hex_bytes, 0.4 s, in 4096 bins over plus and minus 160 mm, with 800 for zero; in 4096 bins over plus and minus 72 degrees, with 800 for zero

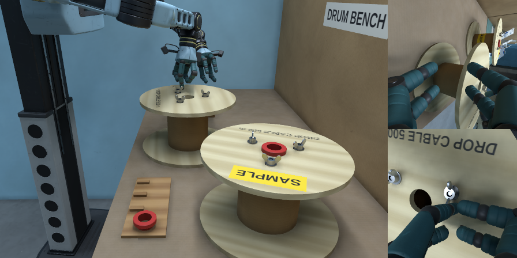R -38 292 1065, -11 95 -29, -32 24 92, 0, tips 1 4 131, 19 13 105, -19 12 106, -19 -12 106. L 68 295 1236, 24 54 -81, 5 -84 -55, 38, tips 19 27 131, 19 -27 131, -19 -27 131, -19 27 131. Base. Camera 1299, 0 40 92, 100 0 0

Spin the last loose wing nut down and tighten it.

9B27AE870800800800FFF8008008008008008008008008008008008007FF806809800800800A83800800800800800800800800800800800800800800800
